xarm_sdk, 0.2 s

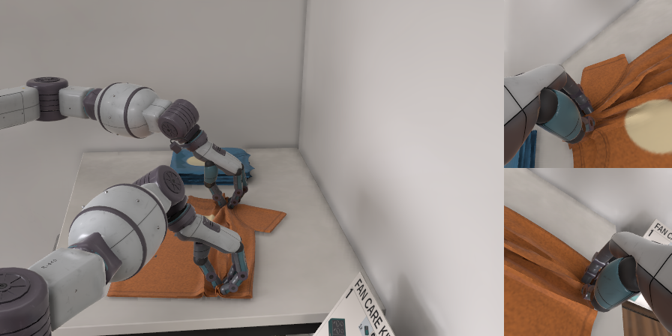R 819 -96 21, 3 0 -100, 99 -14 3, 0, tips 23 54 149, 30 72 153, 6 70 152. L 870 294 20, 2 0 -100, -99 14 -2, 0, tips 23 -54 149, 29 -74 154, 6 -73 152. Base. Camera 701 -1262 775, 14 91 -39, 99 -14 3
right.set_servo_cartesian([819.3, -96.1, 20.7, 178.4, 0.0, 81.8])
right.set_gripper_position(0)
right.move_thumb(22.8, 53.7, 149.1)
right.move_index(29.8, 72.0, 152.8)
right.move_middle(5.9, 70.1, 151.6)
left.set_servo_cartesian([869.9, 293.7, 20.4, -178.8, 0.3, -98.0])
left.set_gripper_position(0)
left.move_thumb(23.0, -53.6, 149.4)
left.move_index(29.2, -74.1, 153.5)
left.move_middle(6.5, -73.3, 152.3)
base.move(0.0, 0.0, 0.0)

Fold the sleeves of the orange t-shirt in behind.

right.set_servo_cartesian([817.8, -96.1, 20.3, 178.4, 0.0, 81.8])
right.move_thumb(24.9, 71.4, 141.8)
right.move_index(28.8, 55.6, 147.3)
right.move_middle(5.9, 66.1, 150.5)
left.set_servo_cartesian([868.5, 294.2, 19.2, -178.9, 0.3, -98.0])
left.move_thumb(25.0, -73.1, 141.4)
left.move_index(29.1, -56.6, 147.0)
left.move_middle(6.5, -66.7, 150.3)
